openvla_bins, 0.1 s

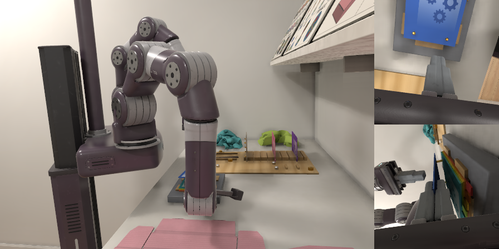R 49 152 869, 9 -6 99, 4 100 5, 6. L 35 93 1012, 1 100 -9, -98 3 20, 0. Base. Camera 356, -6 -98 -16

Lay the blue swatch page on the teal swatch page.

128 129 128 122 128 130 0 128 128 128 128 128 128 0 128 128 128
